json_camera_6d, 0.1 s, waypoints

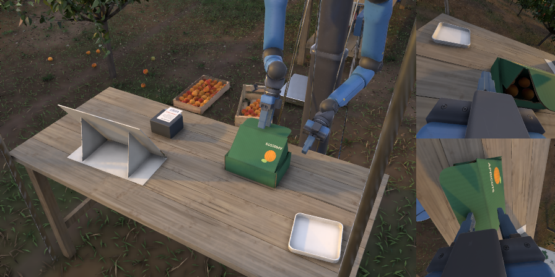R 232 -59 1577, -18 94 29, -49 17 -85, 53. L 391 47 1546, -53 79 -30, -84 -43 34, 0. Base. Camera 1120, -3 -79 -61
{"right": {"position": [0.232, -0.059, 1.577], "rotation": [0.852, 0.294, -0.433, -0.492, 0.169, -0.854], "gripper": 0.053}, "left": {"position": [0.391, 0.047, 1.546], "rotation": [-0.143, -0.436, -0.888, -0.837, -0.426, 0.344], "gripper": 0.000}, "base": [0.000, 0.000, 0.000]}

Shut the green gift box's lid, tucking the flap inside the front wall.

{"right": {"position": [0.232, -0.058, 1.577], "rotation": [0.852, 0.295, -0.433, -0.491, 0.163, -0.856], "gripper": 0.053}, "left": {"position": [0.391, 0.056, 1.534], "rotation": [-0.167, -0.356, -0.920, -0.823, -0.464, 0.329], "gripper": 0.000}, "base": [0.000, 0.000, 0.000]}
